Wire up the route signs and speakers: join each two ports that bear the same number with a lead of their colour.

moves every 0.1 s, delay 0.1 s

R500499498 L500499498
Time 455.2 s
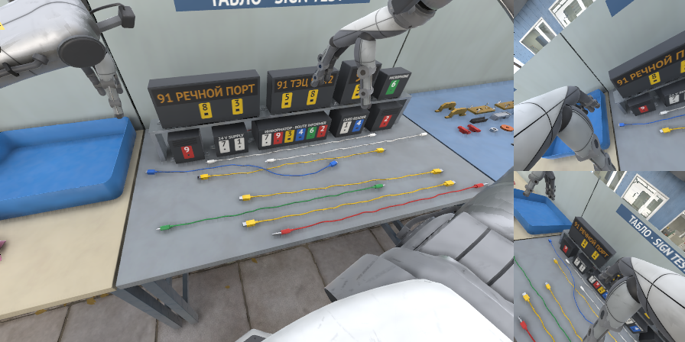C545 R542547353500600500448500585103t509490633i525612635m507613635r489613631e628541316 L422556361500600500552500415104t509510633i525388635m506387635r489387631e379533275 E468546

E510500
E535500
E568500
E595500
E604500
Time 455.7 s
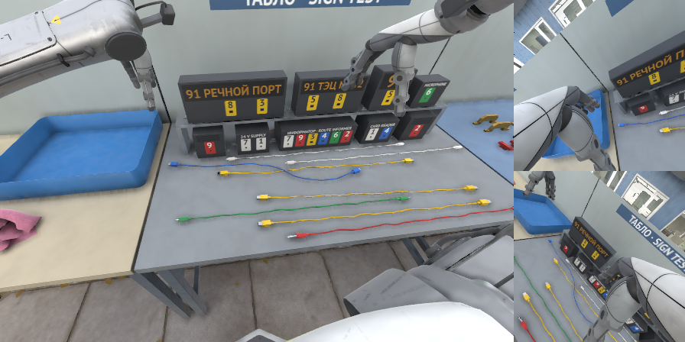C545 R562547344500600500463500593103t509490633i525612635m507613635r489613631e640541294 L445556372500600500537500407104t509510633i525388635m506387635r489387631e388532294 E478546

E592501
E561501
hold
hold
hold
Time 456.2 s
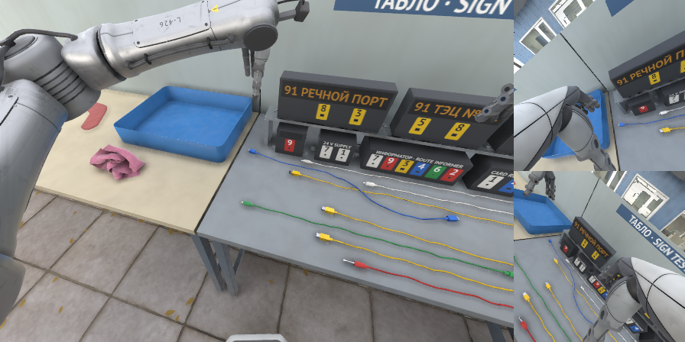C546 R600547313500600500500500600103t509490633i525612635m507613635r489613631e654541237 L502556382500600500500500400104t509510633i525388635m506387635r489387631e420532331 E500546

hold
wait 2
L488501496501499499500t500499500i500501500m500501500r500501500
L476502492501497497500t501495501i500505501m500505500r500505500
L460504486502496495500t501492500i500508500m500508500r500508500
L449507482502495494500t502490500i500510500m500510500r500510500
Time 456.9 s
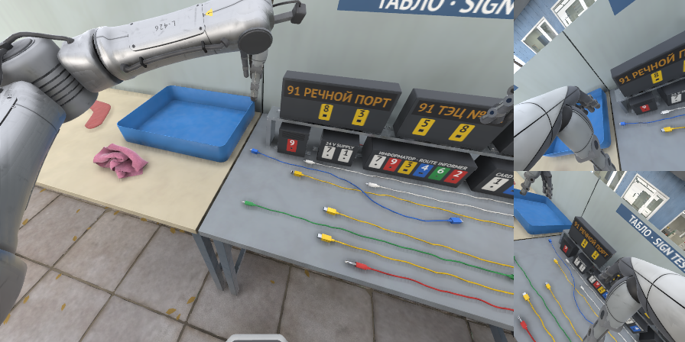C546 R601547312500600500501500600103t509490633i525612635m507613635r489613631e654541236 L499556381502600501501501400102t509508633i525390635m506389635r489388631e415534330 E500546

L441508480502493493500t502490500i500510500m500511500r500511500
L437509478502492493500t502490500i500510500m500511500r500511500e440515470
L436509478502493493500t502490500i500510500m500511500r500511500e440513463
L436509478502493493500t502489500i500510500m500511500r500511500e440511456
L436509478501493493500t502489500i500510500m500511500r500511500
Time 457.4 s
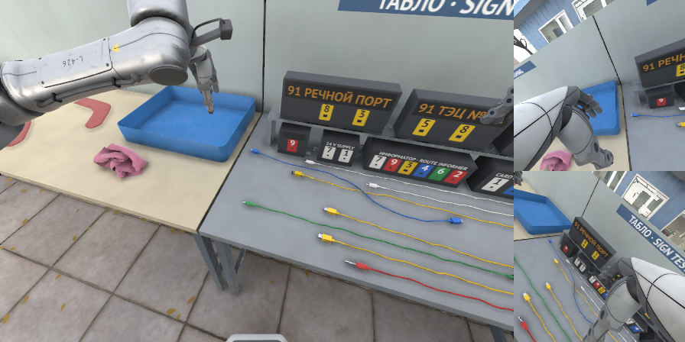C546 R601547312500600500500500600103t509490633i525612635m507613635r489613631e654541236 L470561371514599507513505401070t512492634i525406635m506406635r489406631e385542317 E500546

L436509478501492493500t502489500i500511500m500511500r500511500
L435510478502492493500t502490500i500511500m500511500r500511500
L436509477502493493500t501491501i500511500m500511500r500511500
L436509477502493493500t501492501i500505500m500505500r500505500e461483421
L436509478502492493500t500498500i500504500m500504500r500504500e469470415
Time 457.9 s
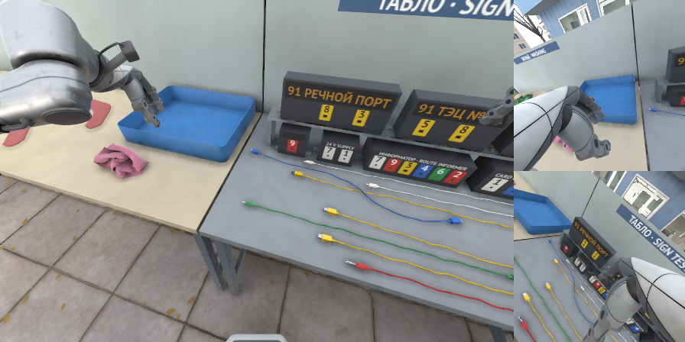C546 R601548312500600500500500600103t509490633i525612635m507613635r489613631e655542236 L437566361526596513527506404037t514476634i525423636m506423635r489423631e356545284 E500546

L437509478503492493500t500497500e482454412
L437509478503493493500t500493498i500506499m500503499e499433413
L438509478503493494500t500499500i500501500m500501500e518418424
L439508478502493494500e529424443
L438508478502492493500
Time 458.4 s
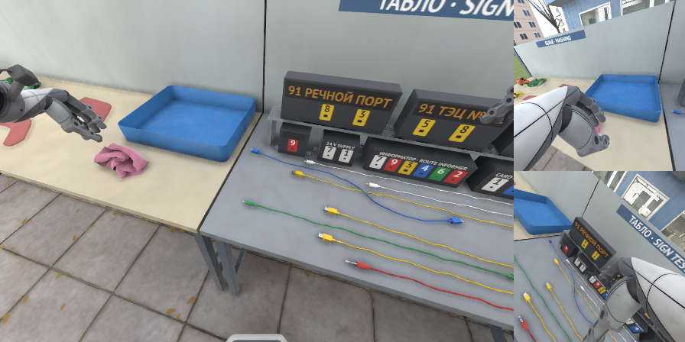C546 R601547313500600500500500600103t509490633i525612635m507613635r489613631e655541237 L404571351535591522541506409024t515469634i525429635m506428635r489427631e351515240 E500546

L436509478503492492500t500501500
L436510477503493492500
L436510477503493493500
L437510477502493493500
L439510478502492493500
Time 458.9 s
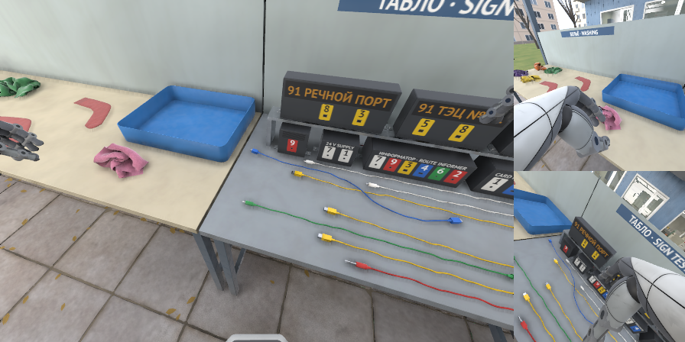C546 R601547313500600500500500600103t509490633i525612635m507613635r489613631e655541237 L371576340544584532553504415027t515471634i525428636m506428635r489427631e360500221 E500546

L443510479502493493500
L450509482502494494500
L461507486501495496500
L474504490501496498500
L488501494
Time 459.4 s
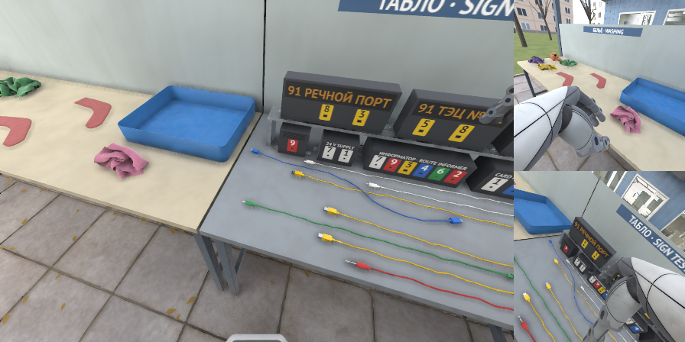C546 R601547313500600500500500600103t509490633i525612635m507613635r489613631e655541237 L343580331549577540562500422027t515471634i525428636m506428635r489427631e360500219 E500546

hold
hold
hold
L500499499
hold
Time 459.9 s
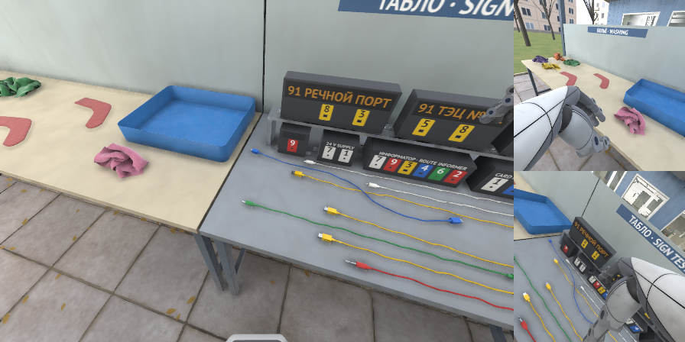C546 R601547313500600500501500600103t509490633i525612635m507613635r489613631e655541237 L340581330549577541564500423027t515471634i525428636m506428635r489427631e360500219 E500546

L500499499 B501503498
B503511493
B506523485
B510535476
B514545469
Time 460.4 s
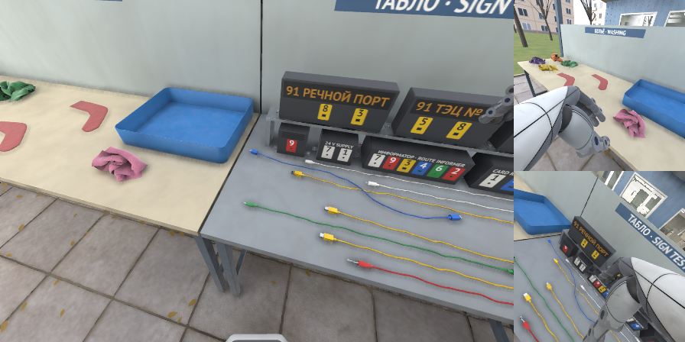C545 R601548313499600500500500600103t509490633i525612635m507613635r489613631e654541238 L339580330549577541564501423027t515471634i525428636m506428635r489427631e360500218 E500546

B517553465
B518559461
B519562458
B520562457
B519561459
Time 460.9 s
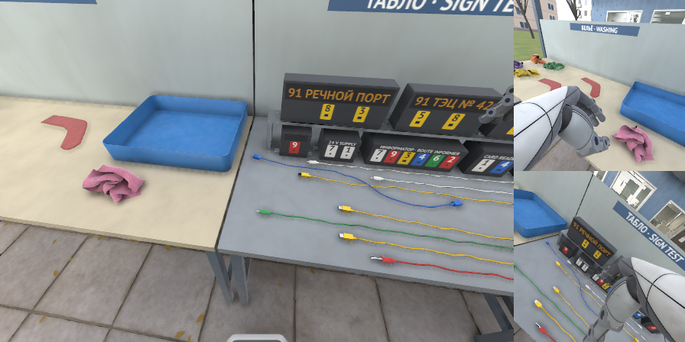C546 R601547313500600500501500600103t509490633i525612635m507613635r489613631e658541238 L340581330549577541564500423027t515471634i525428636m506428635r489427631e364500216 E500546

B517556462
B515549466
B512541472
B509530480
B505518488
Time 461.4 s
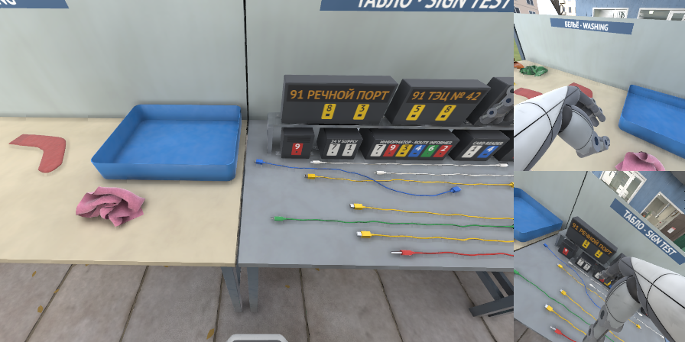C546 R602547313500600500501500600103t509490633i525612635m507613635r489613631e658541237 L340581330549577541564500423027t515471634i525428636m506428635r489427631e363500217 E500546

hold
hold
hold
hold
hold
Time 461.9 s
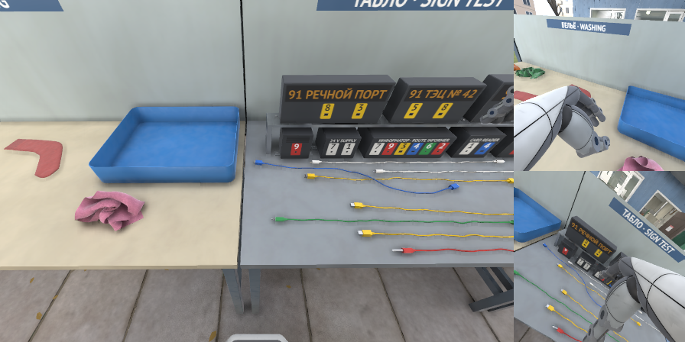C546 R601547313500600500501500600103t509490633i525612635m507613635r489613631e654541237 L340580330549577541564500423027t515471634i525428636m506428635r489427631e360500219 E500546

hold
hold
hold
hold
hold
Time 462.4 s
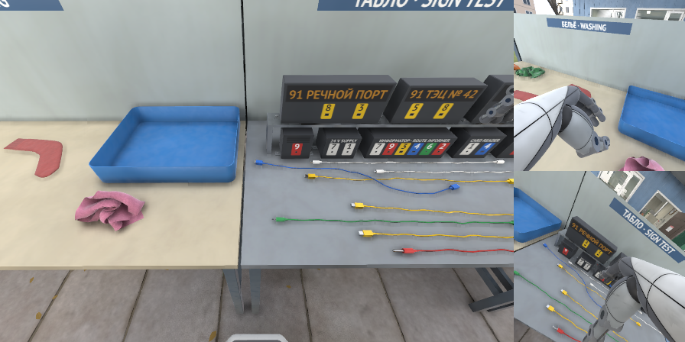C546 R601547313500600500501500600103t509490633i525612635m507613635r489613631e655541237 L340581330549577541564500423027t515471634i525428636m506428635r489427631e360500219 E500546

hold
hold
R498500500500501502500
R495501500500502505500
R491503501500503509500
R487504503500505512500
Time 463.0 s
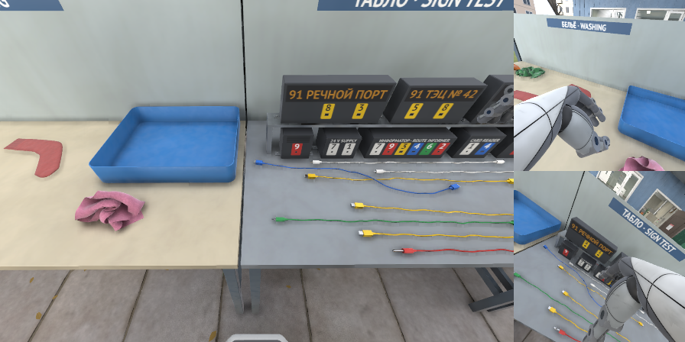C546 R600547313497600500502500600103t509490633i525612635m507613635r489613631e655541237 L340581330549577541564500423027t515471634i525428636m506428635r489427631e360500219 E500546

R484503504500506516500
R481503505499507519500
R477503505498509523500
R474502506496510526500
R472500506494511530500
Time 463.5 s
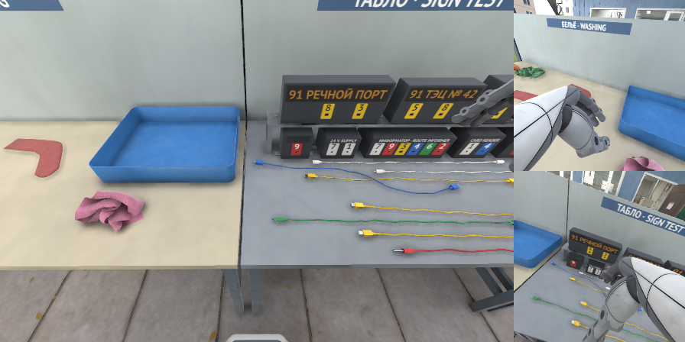C546 R589549316467594500513505599103t509490633i525612635m507613635r489613631e655545237 L340581330549577541564500423027t515471634i525428636m506428635r489427631e360500219 E500546

R471497506492513533500e501519505
R470494507490515536500
R470492508487515539500
R472489509483516542500
R475486510479516544500
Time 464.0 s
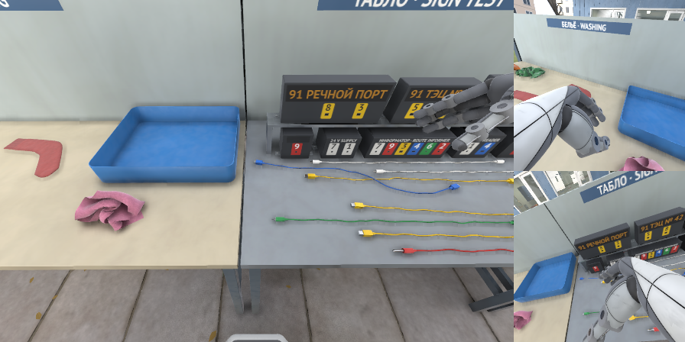C546 R571546321419558502526533591103t509490633i525612635m507613635r489613631e655553240 L340581330549577541564500423027t515471634i525428636m506428635r489427631e360500219 E500546

R478484511475516546500e498524507
R482484513471516548500e497525507
R486485516467516549500e496524508
R491486519464514550500e496526508
R495489521460512550500e496526509
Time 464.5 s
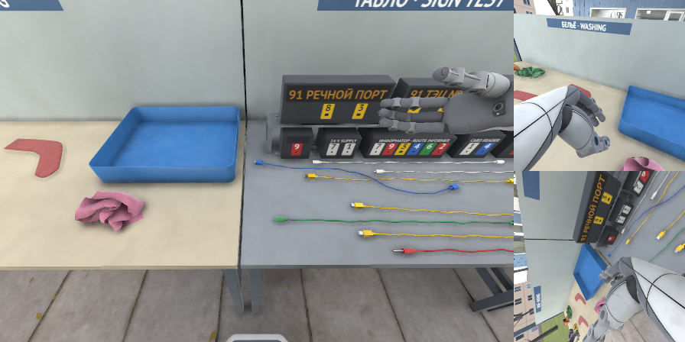C546 R559535329404483521497583556103t509490633i525612635m507613635r489613631e654564243 L340581330549577541564500423027t515471634i525428636m506428635r489427631e360500219 E500546

R499494523457510551500e494525510
R502500525454508552500e493525510
R504506526452506552500e492525510
R505512527451505552500e492523510
R505516528451504553500e491522511
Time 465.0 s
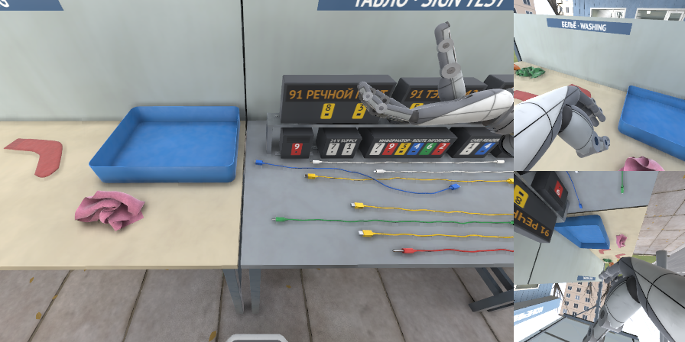C546 R561532344451447569424564495103t509490633i525612635m507613635r489613631e651576248 L340581330549577541564500423027t515471634i525428636m506428635r489427631e360500219 E500546

R505520529451503553500e491521513
R506524530452503554500
R507527531453504554500
R508531530455506554500e490514514
R508534529457509553500
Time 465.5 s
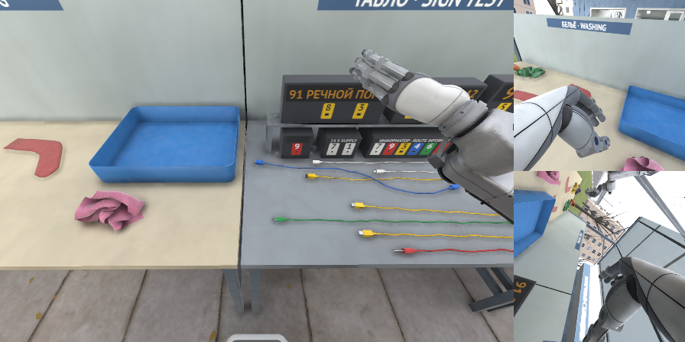C546 R565545362488500599410459489103t509490633i525612635m506613635r489613631e646587255 L340581330549577541564500423027t515471634i525428636m506428635r489427631e360500219 E500546

R508537527459511551500e490512516
R508542524461513549500e491509516
R507544520463515546500e491507516
R506545515466517542500e491507516
R505545510469519538500e491506516
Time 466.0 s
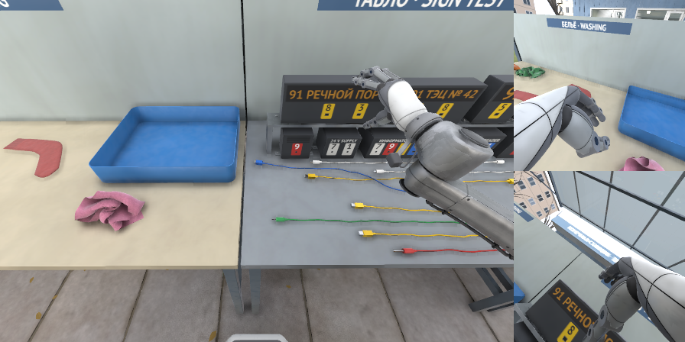C546 R568569376478556580482417553103t509490633i525612635m506613635r489613631e641593263 L340581330549577541564500423027t515471634i525428636m506428635r489427631e360500218 E500546

R503544506472519533500e492504515
R502542502474519529500e492503514
R502539499477519524500e492503514
R502536496480518520500e493502512
R502532494483517516500e494502511
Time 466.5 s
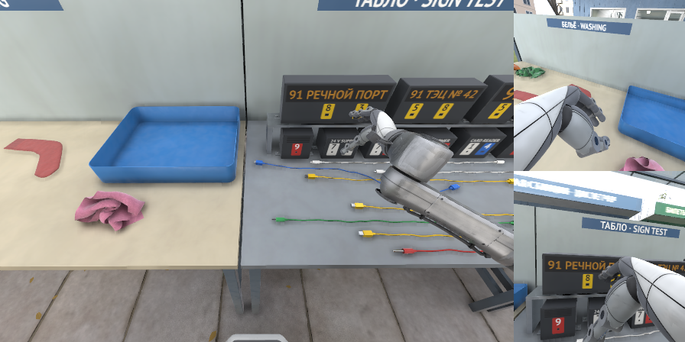C546 R569593378461572557545461580103t509490633i525612635m506613635r489613631e637596269 L340581330549577541564500423027t515471634i525428636m506428635r489427631e360500218 E500546

R502527493485516513500e494501511
R501522493488513510500e494501510
R501517494491511507500e496500508
R501514494493508505500e497500506
R502508496495506503500e498500505
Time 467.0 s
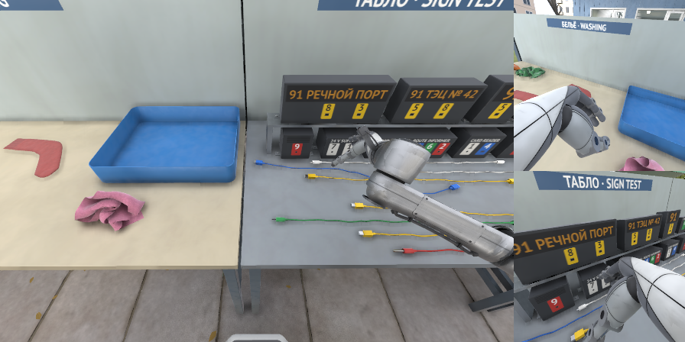C546 R569607375457575550571494570103t509490633i525612635m506613635r489613631e635597274 L340581330549577541564500423027t515471634i525428636m506428635r489427631e361500218 E500546

R501504497497503501500
hold
hold
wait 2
R502499499
R502499498
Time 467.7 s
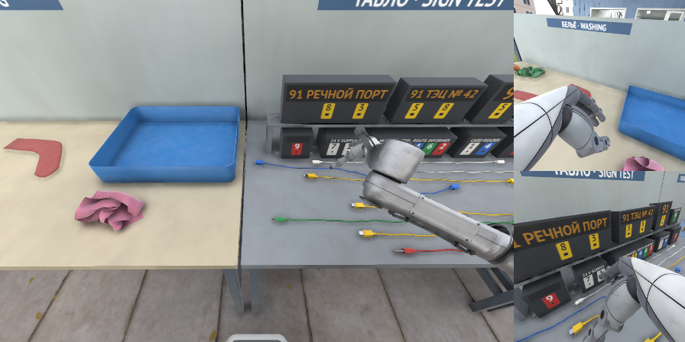C546 R569610374458577548575500566103t509490633i525612635m506613635r489613631e634597275 L340581330549577541564500423027t515471634i525428636m506428635r489427631e361500218 E500546

R502499498
hold
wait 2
Ri499500500m500497500
Ri497500500m499479497r499486501
Ri494500500m499449481r499458493
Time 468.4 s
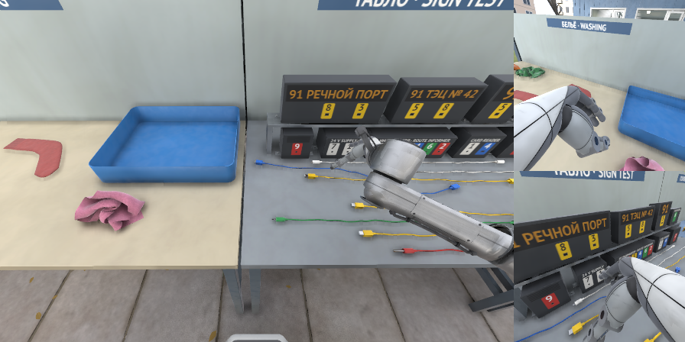C546 R570610374458577548575500566103t509490633i524612635m506611635r489613631e634596274 L340581330549577541564500423027t515471634i525428636m506428635r489427631e361500218 E500546

Ri493500500m500441454r500435464
Rm501460451r501449445
Rm501485466r502475454
hold
Rr501499493
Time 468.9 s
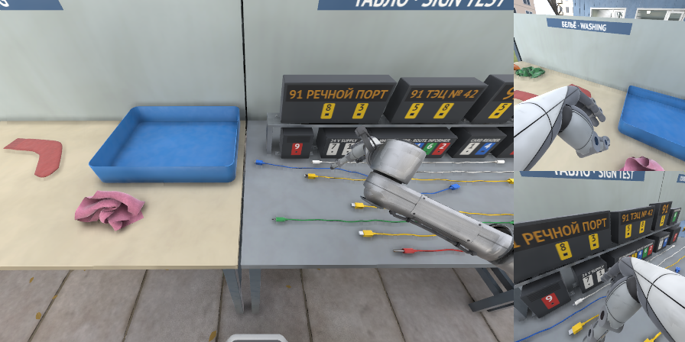C546 R570610374458577548575500566073t509490633i517611635m506547582r489544578e634596274 L340581330549577541564500423027t515471634i525428636m506428635r489427631e361500218 E500546

Rt500503501i499499500m500500499r500500494
R500503505t501506501i499496501
R500509512500499501500t501509500i499493500
R500519524500498501500t502510500i500493500
R499527534500497500500t501510500i500493499e486509513
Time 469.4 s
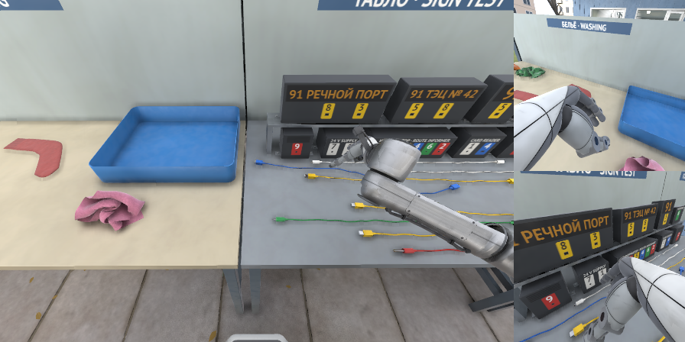C546 R569613378457577548574500567061t510498634i516603636m506547581r489543571e633597276 L340581330549577541564500423027t515471634i525428636m506428635r489427631e361500218 E500546

R498533541500497500500t502510498i500492499e482510518
R498537544500497500500t502510495i500491496e479511519
R499539541501497501500t502510491i500490492e477514517
R499539533501498501500t502510490i500490490e477515514
R500533523501499500500t502510493i500491492e481513510
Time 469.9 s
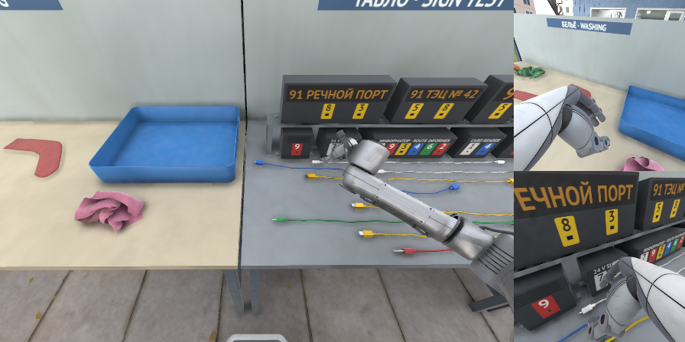C546 R568632399454577544570501571036t513514627i516588630m506547581r489543571e624603284 L340581330549577541564500423027t515471634i525428636m506428635r489427631e361500218 E500546

R500523515t502510497i501491496
R500512507i501490498
Ri501494500
R501500499i501495500
Rt500503500i500496500
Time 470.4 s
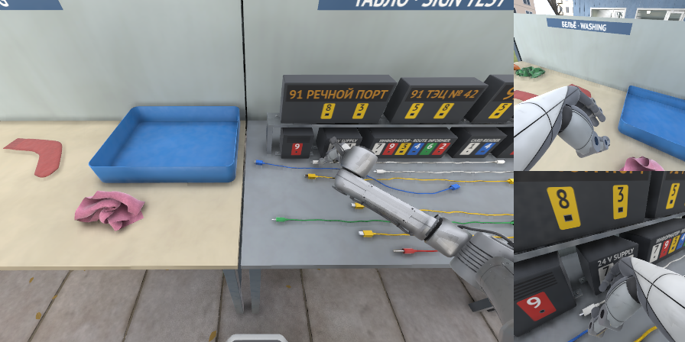C546 R568640405454577545570500572019t516525622i517575624m506547581r489543571e618607287 L340581329549577541564500423027t515471634i525428636m506428635r489427631e361500218 E500546

Ri500497500
Rt500502499i500497499
R501500500t500501500i500499500
R498505502500502500500t500503499i500497499
R495512506500504500500t501511497i502489496m500500497r500500498
R492517508500505500500t500501500i500501500m500500499r500500499
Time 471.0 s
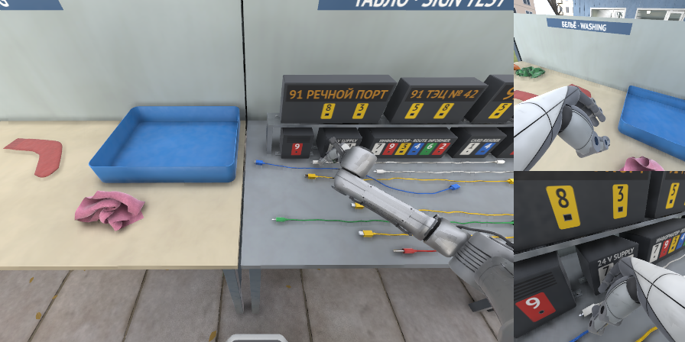C546 R567641405454577545571500571014t516529622i518571624m506547580r489543571e617608287 L340581330549577541564500423027t515471634i525428636m506428635r489427631e361500218 E500546

R492519508500505500500t500499501i500503501m500500501r500500501
R494518504
R496515501500502500500
R498510500i499503501e494502502
R499505500
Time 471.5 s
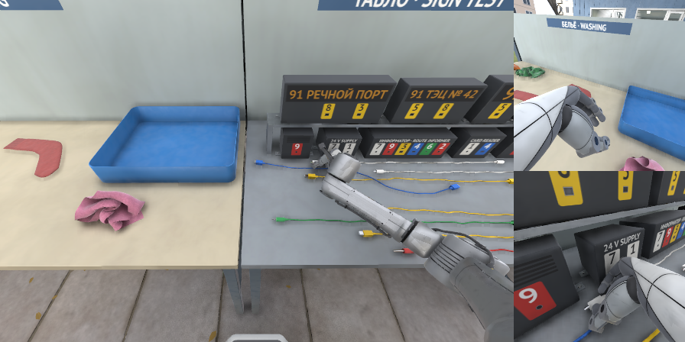C546 R564651409458577548575500566011t516531622i518569623m507546580r489543571e608614289 L340581330549577541564500423027t515471634i525428636m506428635r489427631e361500218 E500546

Ri499503501
Ri500501501
Rt500503501i500497501
Rt500504501i500496501
Ri501496500
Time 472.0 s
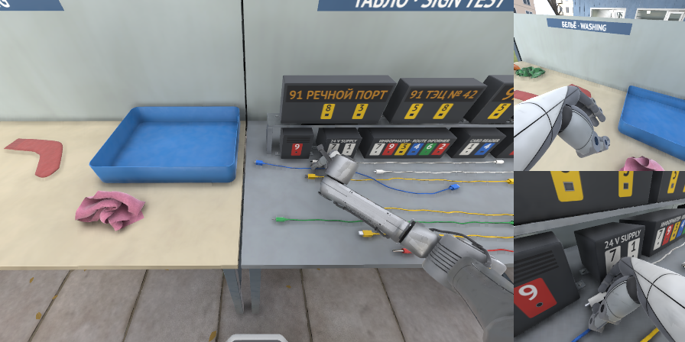C546 R563651409458577548576500565009t517532622i518569624m507546580r489543571e608614290 L340581330549577541564500423027t515471634i525428636m506428635r489427631e361500219 E500546

Rt501504500i501495500
Rt501504500i500498500
Rt500505499i500495498m500501499r500500499
Rt501514495i502487493m500500497r500500497
Rt502521492i504479489m500500496
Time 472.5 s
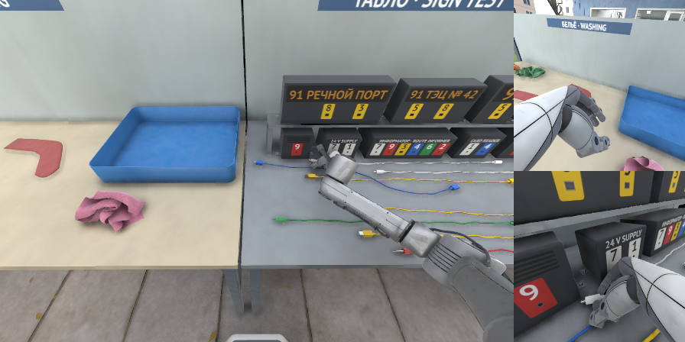C546 R563652409457577548575501566002t517537622i519565623m507547580r489543571e608614290 L340581330549577541564500423027t515471634i525428636m506428635r489427631e361500218 E500546

Rt502521491i504480489m500500496r500500497
Rt502520492m500500497r500500497
Rt502520491i504481489m500500497r500500497
Rt502520491m500500497r500500497
Rt502521491m500500497r500501497
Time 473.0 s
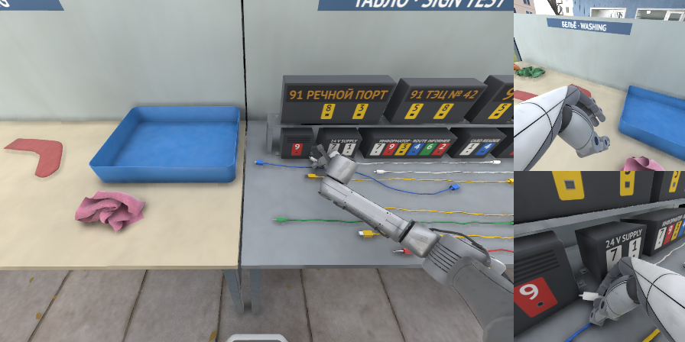C546 R563652409457577548575501566000t518540621i519561622m507547574r489543566e608614290 L340581330549577541564500423027t515471634i525428636m506428635r489427631e361500218 E500546

R502494495t502521491m500500497r500501497
R502486489t502521491m500500497r500501497
R502474483t501518492i503484491m500501497
R502466477t502516493i503486493r500501498e518492493
R504469478499506500500t502518493i503484492m500501498e512494496
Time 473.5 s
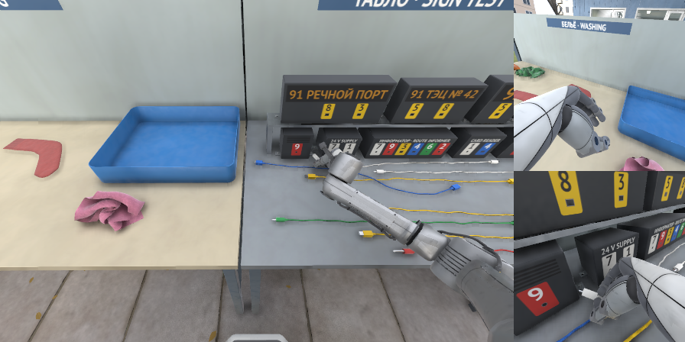C546 R563644404458577548576500566000t518541621i520559621m507547569r489545562e611613287 L340581329549577541564500423027t515471634i525428636m506428635r489427631e361500218 E500546

R507478482498513500500t502520491i504482490m500501499r500502499
R511487486497521499500t502521490
R514494488496527499500t502521490i504481489
R516496490496530498500t502521490e473508515
R517497490496531498500t502521490e472505518
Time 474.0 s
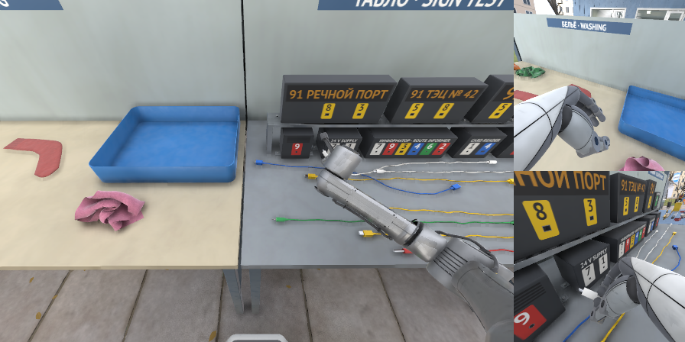C546 R569636396476579556593502537000t518542622i519559622m507548568r489547560e610614287 L340581330549577541564500423027t515471634i525428636m506428635r489427631e361500218 E500546

R517497491496531498500t502522490e470503519
R516498493495529499500t502522490e469502520
R512501499496524499500t502522490e472499519
R508506506497516499500t502522489i504480488
R505510514499509499500t502522489
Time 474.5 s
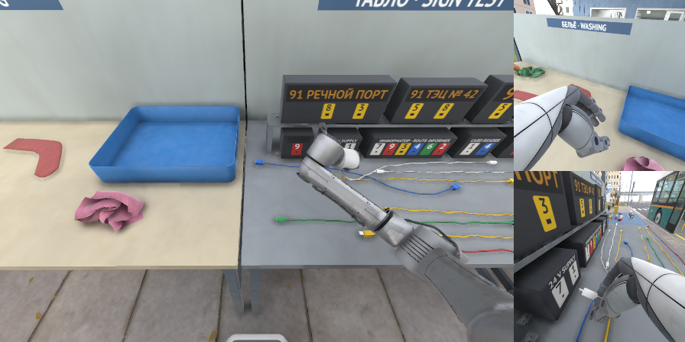C546 R578636393505583555599501490000t518542622i519559622m507548568r489547560e596616296 L340581330549577541564500423027t515471634i525428636m506428635r489427631e361500218 E500546

R503514519t502519491i503483490
R502514521500501500500t502517492i503484491
R501513519t502520491i503482490
R500508512500500500500t502522489i503480488
Rt502522489i504480488
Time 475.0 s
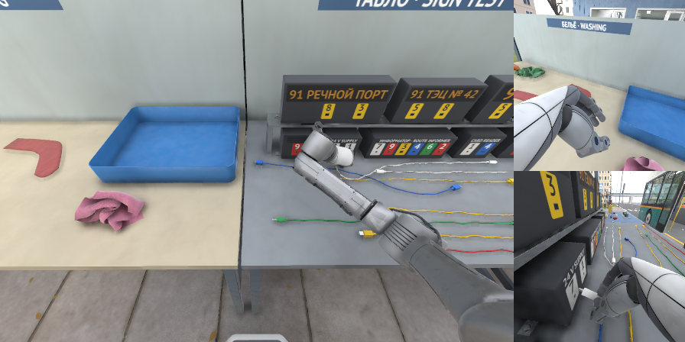C546 R579644403508584554599500484000t518542622i520559623m507548568r489547560e588614302 L340581329549577541564500423027t515471634i525428636m506428635r489427631e361500218 E500546

Rt503522489
Rt502517493i503485492m500500499r500500499
Rt501511496i502491496m500501499
R502500499499499500500t501510496i502491496
R502501498496497500500t501511496
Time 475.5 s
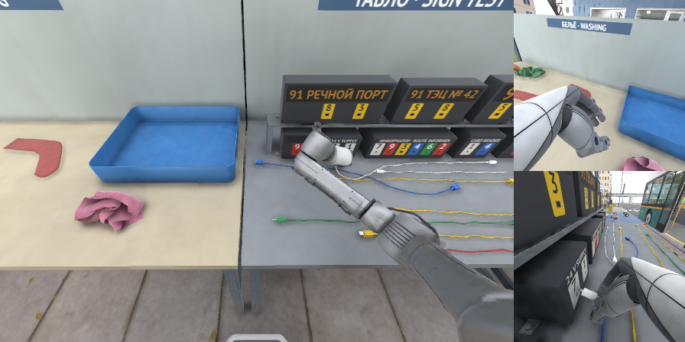C546 R579644404508584553599500484000t518541623i520559623m507549567r489547560e587613303 L340581329549577541564500423027t515471634i525428636m506428635r489427631e361500218 E500546

R501501498494495501500t501511495i501490495m500500501
R501501497493495501500
R502502497494495501500
R502502497494495500500
R502501498496497500500
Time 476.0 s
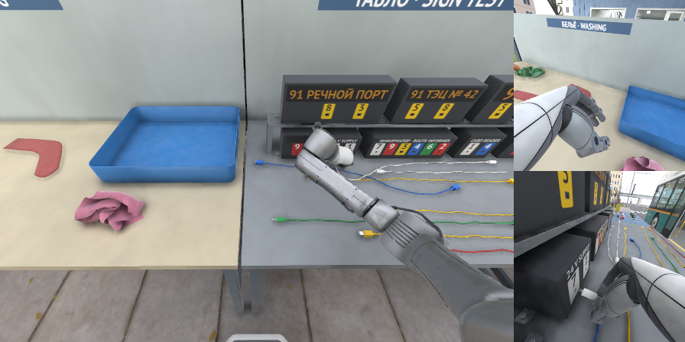C546 R579645403503589545600500493000t518541623i519559623m507549568r489547559e589612303 L340581329549577541564500423027t515471634i525428636m506428635r489427631e361500218 E500546

R501499499
hold
hold
R501497500497499500500e501494505
R500495501494498500500
R501495502495498501500t501513495i502489495r500500501
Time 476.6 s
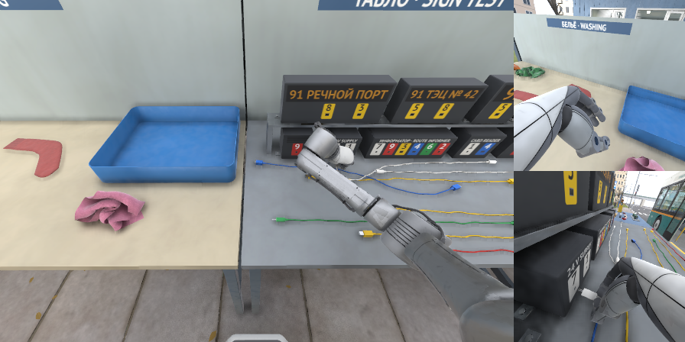C546 R579645402502591541600500495000t518541623i519559623m507549568r489547559e590611304 L340581329549577541564500423027t515471634i525428636m506428635r489427631e361500218 E500546

R500497504497499501500t501512495i502490495
R501498505t501511495
R500499505t501511495
R501499503
Rt501513495i502489494
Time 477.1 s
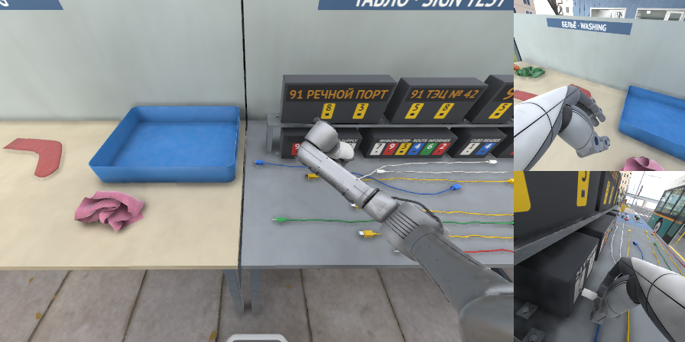C546 R579644404501593536600500496000t518541622i519559623m507549568r489547560e588608307 L340581329549577541564500423027t515471634i525428636m506428635r489427631e361500218 E500546

Rt502515494i503487493
Rt502517493i503485492
Rt503522489i503480487
R499498502499499500500t504529483i502472479m500499500
Rt504532481i505470477
